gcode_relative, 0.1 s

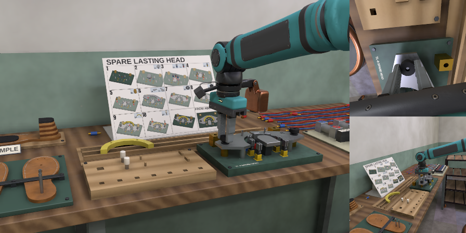R 421 -525 57, 0 -1 -100, 68 -73 0, 27. Base. Camera 348 403 379, 23 -93 -28, -97 -24 2

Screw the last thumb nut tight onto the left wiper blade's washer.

G91 G1 X0.0 Y0.0 Z0.0 A0.0 B0.0 C-12.0 S0.0
